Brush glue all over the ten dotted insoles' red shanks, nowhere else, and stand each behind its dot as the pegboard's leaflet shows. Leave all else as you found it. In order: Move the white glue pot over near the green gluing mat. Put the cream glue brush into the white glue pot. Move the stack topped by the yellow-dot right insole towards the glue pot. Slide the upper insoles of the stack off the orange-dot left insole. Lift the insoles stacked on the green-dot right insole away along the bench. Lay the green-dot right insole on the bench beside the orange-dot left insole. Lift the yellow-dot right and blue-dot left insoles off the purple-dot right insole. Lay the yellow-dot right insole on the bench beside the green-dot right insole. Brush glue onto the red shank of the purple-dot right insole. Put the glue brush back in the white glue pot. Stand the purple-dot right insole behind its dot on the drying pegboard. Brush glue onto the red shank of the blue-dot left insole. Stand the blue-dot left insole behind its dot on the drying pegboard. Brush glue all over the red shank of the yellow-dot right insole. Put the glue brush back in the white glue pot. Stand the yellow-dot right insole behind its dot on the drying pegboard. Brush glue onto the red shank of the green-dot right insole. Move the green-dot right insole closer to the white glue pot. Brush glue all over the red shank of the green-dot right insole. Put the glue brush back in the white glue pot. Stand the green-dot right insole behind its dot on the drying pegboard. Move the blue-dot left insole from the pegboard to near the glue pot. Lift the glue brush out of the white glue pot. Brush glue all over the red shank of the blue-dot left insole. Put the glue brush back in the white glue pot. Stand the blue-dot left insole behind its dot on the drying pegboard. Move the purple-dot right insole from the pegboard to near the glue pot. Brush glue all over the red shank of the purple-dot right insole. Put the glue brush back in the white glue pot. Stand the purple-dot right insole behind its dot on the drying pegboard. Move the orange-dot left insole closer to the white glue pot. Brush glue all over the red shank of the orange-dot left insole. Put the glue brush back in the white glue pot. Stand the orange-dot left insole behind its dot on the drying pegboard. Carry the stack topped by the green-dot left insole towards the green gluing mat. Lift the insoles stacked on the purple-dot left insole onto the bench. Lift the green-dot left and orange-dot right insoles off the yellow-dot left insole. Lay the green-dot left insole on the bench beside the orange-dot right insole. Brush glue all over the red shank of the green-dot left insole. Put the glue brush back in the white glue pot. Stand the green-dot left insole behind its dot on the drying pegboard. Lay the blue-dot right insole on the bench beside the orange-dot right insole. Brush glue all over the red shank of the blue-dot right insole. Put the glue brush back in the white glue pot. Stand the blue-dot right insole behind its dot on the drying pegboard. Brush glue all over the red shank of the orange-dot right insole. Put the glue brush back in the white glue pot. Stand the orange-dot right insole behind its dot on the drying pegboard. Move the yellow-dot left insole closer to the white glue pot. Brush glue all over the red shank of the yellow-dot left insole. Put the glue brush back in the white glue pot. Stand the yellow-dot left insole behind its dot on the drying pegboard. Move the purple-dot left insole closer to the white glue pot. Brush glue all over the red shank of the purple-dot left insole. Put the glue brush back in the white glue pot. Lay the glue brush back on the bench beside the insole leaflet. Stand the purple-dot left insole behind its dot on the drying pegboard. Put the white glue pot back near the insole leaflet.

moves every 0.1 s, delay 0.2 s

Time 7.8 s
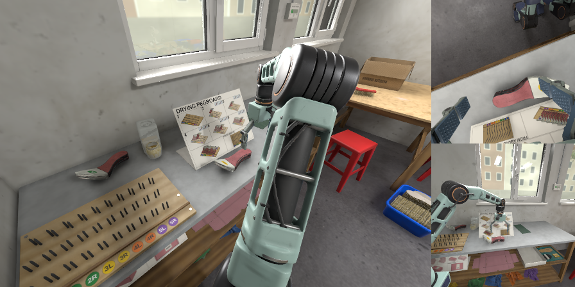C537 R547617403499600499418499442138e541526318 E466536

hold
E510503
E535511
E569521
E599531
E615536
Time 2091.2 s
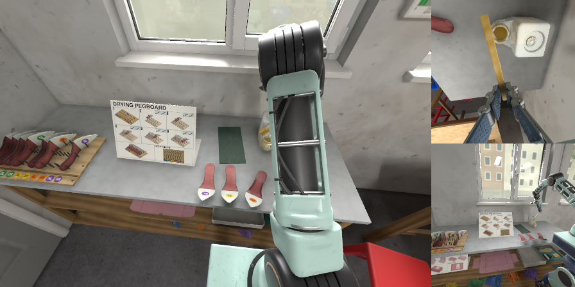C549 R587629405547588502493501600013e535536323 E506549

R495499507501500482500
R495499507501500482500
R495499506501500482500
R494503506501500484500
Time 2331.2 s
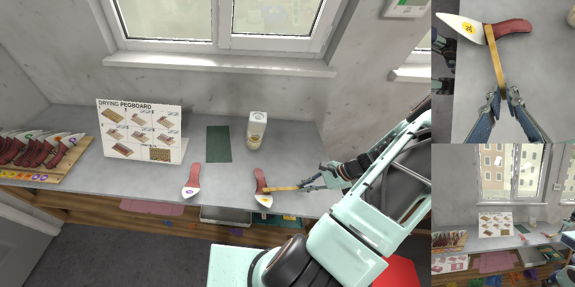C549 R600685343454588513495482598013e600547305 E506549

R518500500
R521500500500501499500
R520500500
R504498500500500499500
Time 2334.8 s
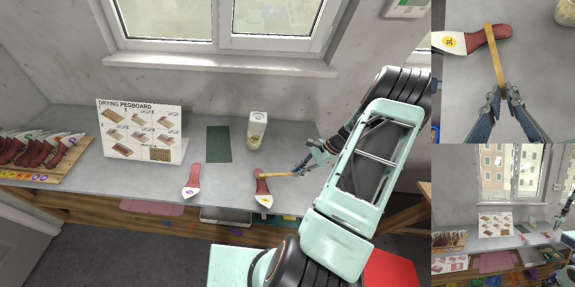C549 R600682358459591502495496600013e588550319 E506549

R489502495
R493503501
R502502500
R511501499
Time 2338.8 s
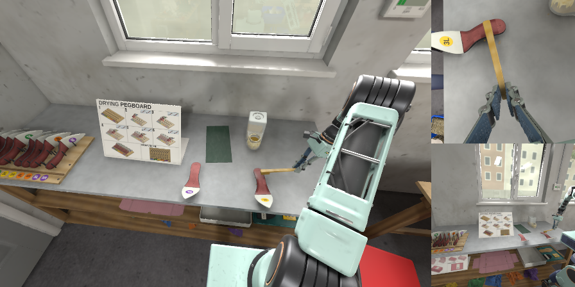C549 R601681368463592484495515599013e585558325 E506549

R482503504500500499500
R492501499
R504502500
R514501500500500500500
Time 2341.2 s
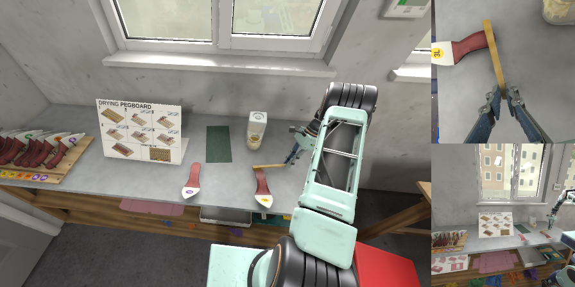C549 R593684375467592478495522598013e578565332 E506549

R520500500500500499500
R522500500
R513499500500500499500
R496498500
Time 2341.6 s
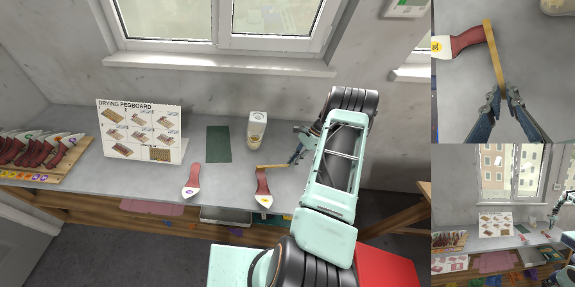C549 R599684375468592478495522597013e580567332 E506549

R482497500
R476499499
R481501499
R492502500500500500500
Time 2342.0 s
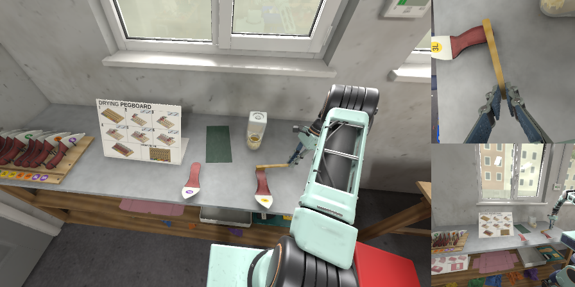C549 R598684375469592478495521598013e580566332 E506549

R504502501
R514501501
R519500500500500499500
R522500500
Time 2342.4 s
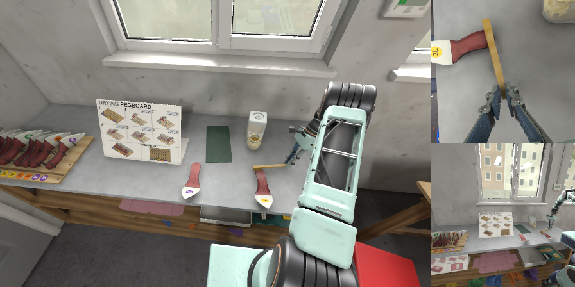C549 R594684375469592478495522598013e578565332 E506549

R514499500
R496498500
R481497500
R476499500
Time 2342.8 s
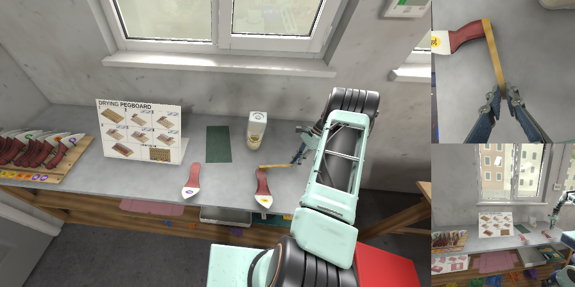C549 R601684375469593478495522598013e581568331 E506549

R482501500
R492502500500500500500
R504501500
R514500500500500499500
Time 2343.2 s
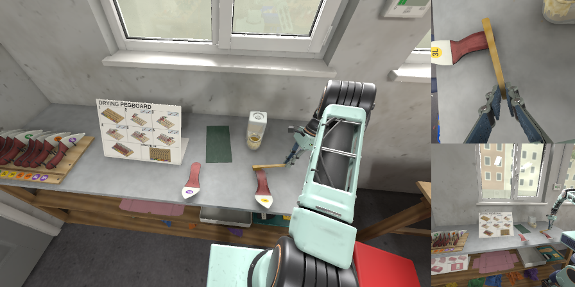C549 R593684374470593478495522598013e577564332 E506549

R520500500
R521501500
R513500500
R496497500
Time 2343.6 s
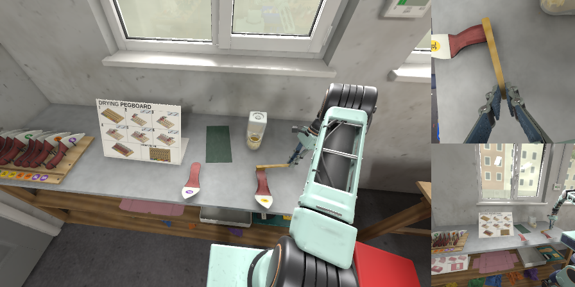C549 R599684375471593478495522598013e579565332 E506549

R481497500500499499500
R476499500
R482501500
R493502500
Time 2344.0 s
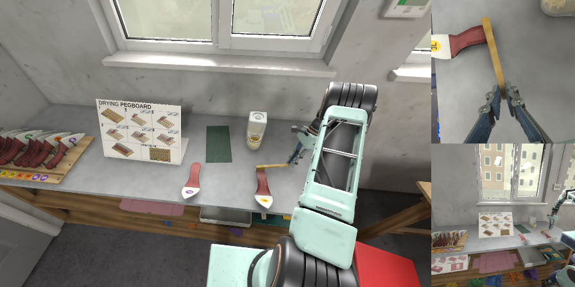C549 R596683375472593478495521598013e578565332 E506549

R504502500500500500500
R513501500
R519500500
R522500500500500499500
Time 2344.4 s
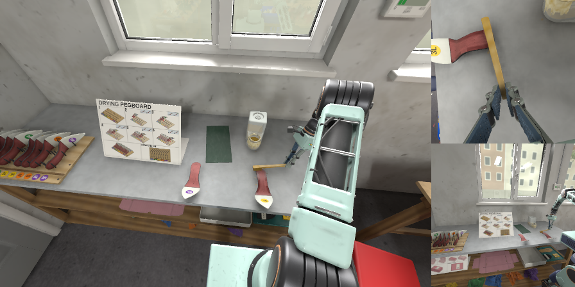C549 R594684375472593478495522597013e576563332 E506549

R514499500
R496497500
R482497500
R476499500
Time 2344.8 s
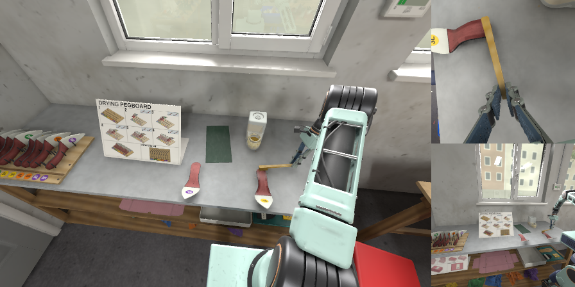C549 R601684375473594478495522597013e579566332 E506549

R481501500
R492502500500500500500
R503502500
R513501500500500500500
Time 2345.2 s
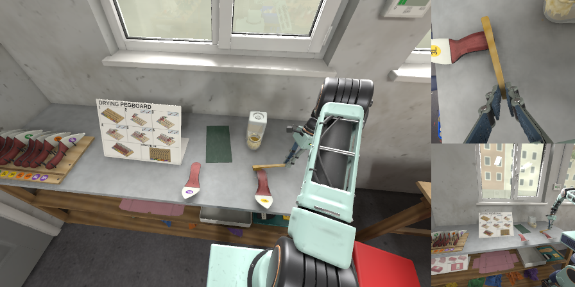C549 R593683375474594478495522597013e575562332 E506549

R520501501
R521501503500500499500
R515497495501500499500
R501489477503500500500
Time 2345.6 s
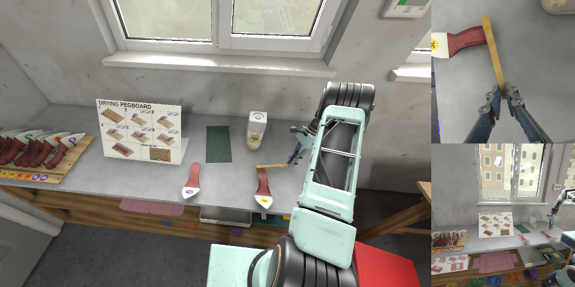C549 R599684375474594478495522597013e577565332 E506549

R493485464509500500500
R491491462518500501500
R493498463524500501500
R495500471520500501500
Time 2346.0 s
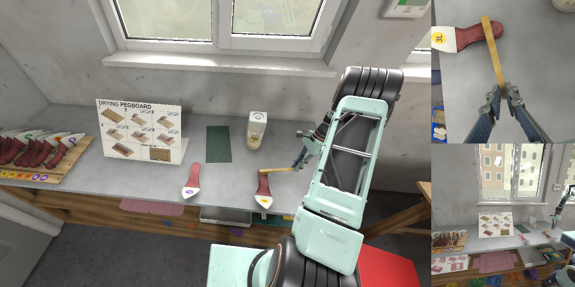C549 R599680365474596488495511599013e578554327 E506549

R497499486
R499500498501499501500
hold
hold
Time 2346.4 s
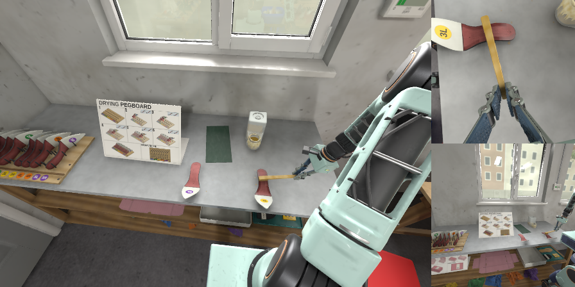C549 R598680356473596511495488599013e586538311 E506549

R500491499
R498482502
R493473513499500497500
R487468525498500495500
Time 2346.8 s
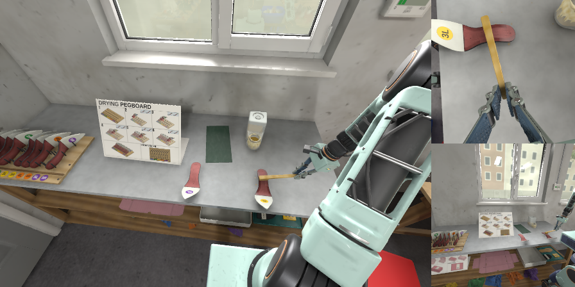C549 R598677355473596510495488599013e586538310 E506549

R483466532497500493500
R481466534497500493500
R481466535498500493500
R482466534498499493500
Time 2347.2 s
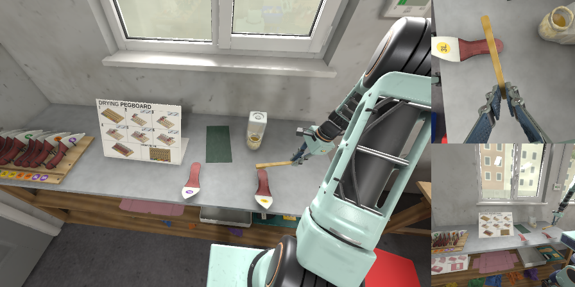C549 R592663366481598507494492599013e574531311 E506549

R483467534498499493500
R482466535498500493500
R482467534498500493500
R482467534498500492500
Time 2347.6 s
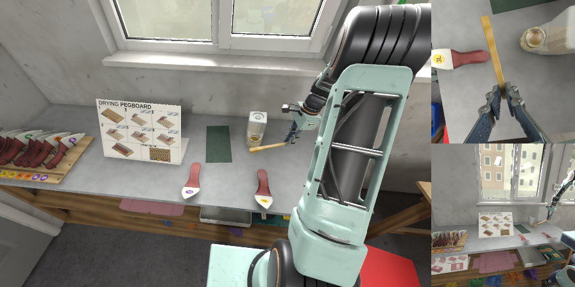C549 R584648381492600504492495600013e559528313 E506549

R483468533498500493500
R483469532499500494500
R487476524499500495500
R492484515499499496500
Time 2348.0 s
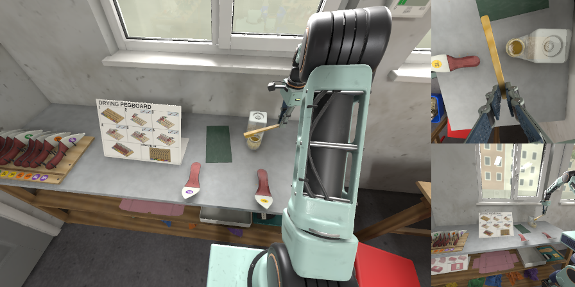C549 R576633396503600501492499600013e549530317 E506549

R496493508
hold
hold
hold
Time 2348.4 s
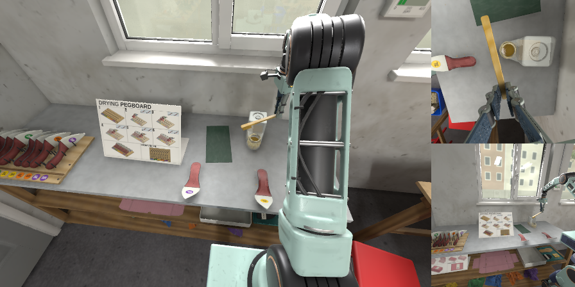C549 R572627402507600500491501600013e545533320 E506549

R499500502501500495500
R498500504501501490500
R495499505501501486500
R495500506501500483500
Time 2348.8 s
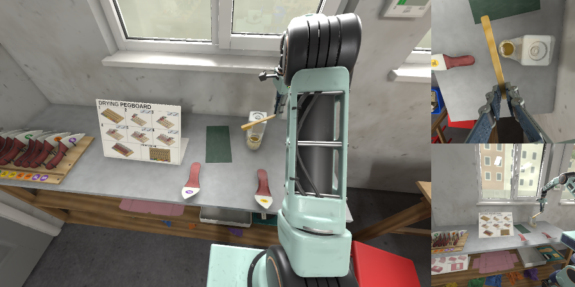C549 R572628403512599501491500600013e544533320 E506549

R495500506501500481500
R495500507501500481500
R494499507501500482500
R494499507501500482500
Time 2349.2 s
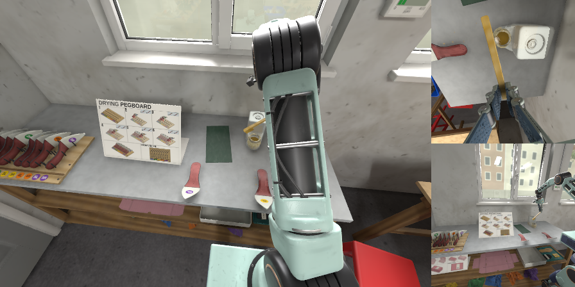C549 R570628405533594502492500600013e532534321 E506549

R494499507501500481500
R495499507501500481500
R494499507502500482500
R494499506502500482500
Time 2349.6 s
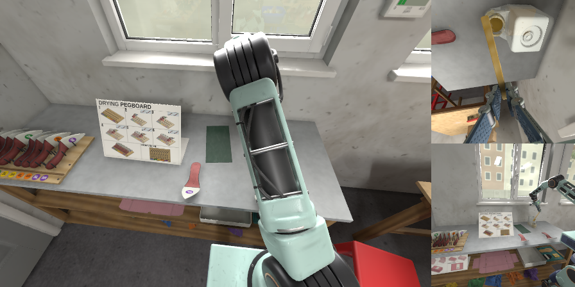C549 R568627408558581504492501600013e518541322 E506549

R494502505501500483500
R494507505501500486500
R496516503501500491500
R497523501
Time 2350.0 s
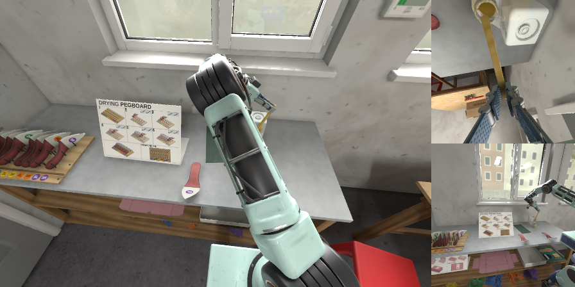C549 R565628411579561506492500600013e506551324 E506549

R498525500500500502500
R500524500499500505500
R503522500500500507500
R504522500500500507500
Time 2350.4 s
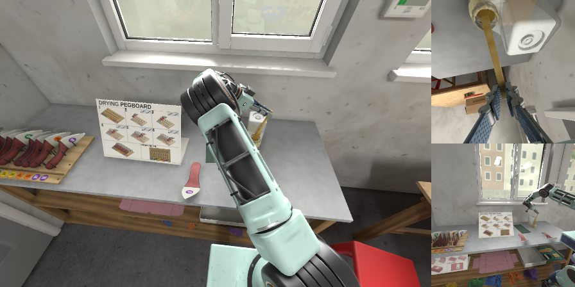C549 R564637411581558506493500600013e502560326 E506549

R505519500499499507500
R506515501499499508500
R508512501500500509500
R509510500500500509500
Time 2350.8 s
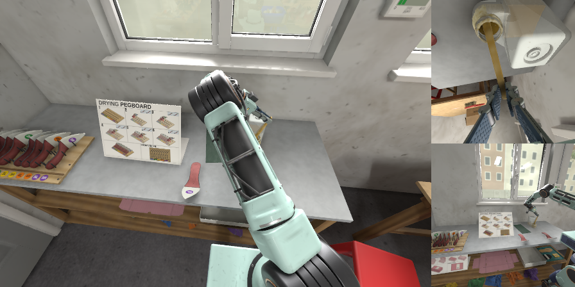C549 R566646411575566506492501600013e505560329 E506549

R509509500500500508500
R509508501499500508500
R508507501499500507500
R507505501500500506500
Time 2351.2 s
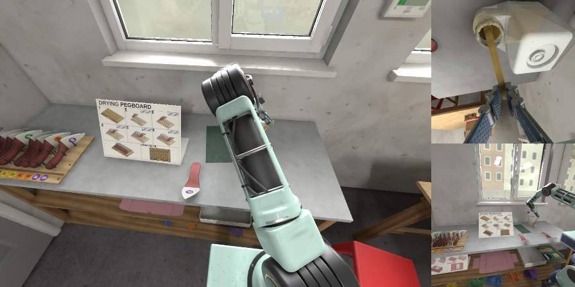C549 R569650411567574505492500600013e512557330 E506549

R504503500
R501501500500500501527
hold
hold
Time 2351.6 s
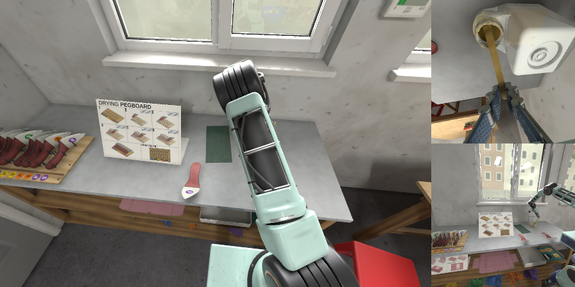C549 R572653412561579505492500600013e517556331 E506549

hold
hold
hold
hold
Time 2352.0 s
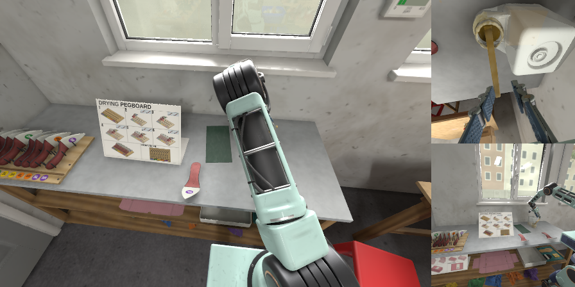C549 R572653412561579505492500600040e518556332 E506549

hold
hold
hold
R499499500
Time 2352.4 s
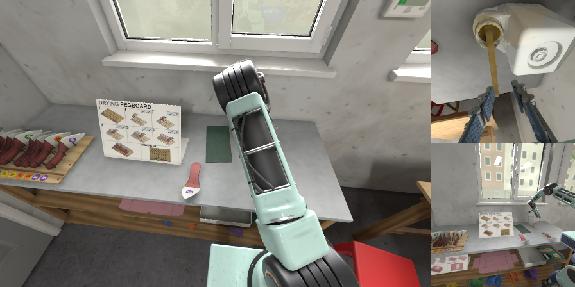C549 R572652412561579505492500600040e518556332 E506549

R495493499
R491486499500500502506
R494484499499500511500
R502487500498500522500
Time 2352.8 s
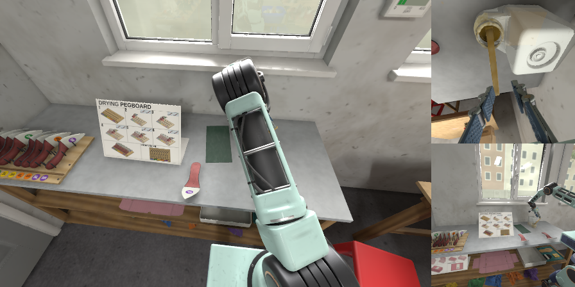C549 R570651411560580504492500600040e517555331 E506549

R512493501498500529500
R517498502498500533500
R518500502498500534500
R518499502499499532500
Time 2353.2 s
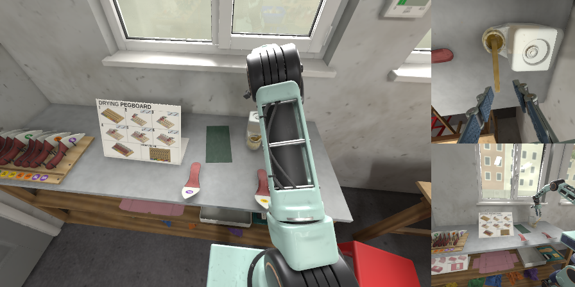C549 R572646412531595502492501600046e532547330 E506549

R514499502500499525500
R509499501500500517500
R504500500500500509500
hold
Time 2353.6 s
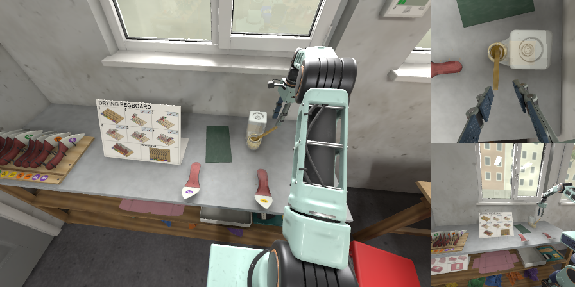C549 R578645413490599499491500600046e559551332 E506549

hold
hold
hold
hold
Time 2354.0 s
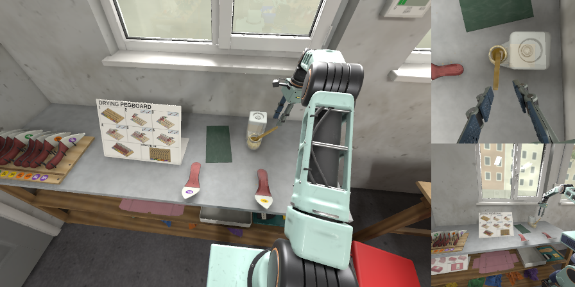C549 R579645413485599499491499600046e564554332 E506549

hold
hold
hold
hold
